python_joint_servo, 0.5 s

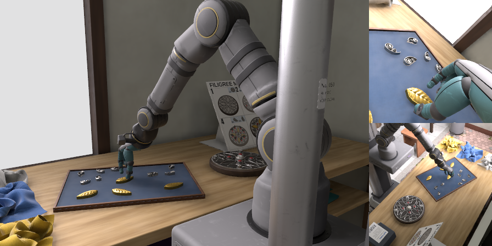R joints -13 31 -3 110 -5 1 20, 552 107 34, 3 14 -99, 100 -3 3, 21, tips 12 16 104, 12 63 105, 6 37 62. Torso joints 505. Base. Camera -282 471 373, 80 -56 -21, -57 -82 0
arm.servo_j([-0.228, 0.538, -0.052, 1.912, -0.088, 0.009, 0.356])
arm.gripper.move(0.021)
arm.move_thumb(0.012, 0.016, 0.104)
arm.move_index(0.012, 0.063, 0.105)
arm.move_middle(0.006, 0.037, 0.062)
torso.move(0.505)
base.move(0.000, 0.000, 0.000)

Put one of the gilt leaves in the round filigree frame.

arm.servo_j([-0.226, 0.581, -0.048, 1.902, -0.091, -0.024, 0.353])
arm.move_thumb(0.012, 0.016, 0.105)
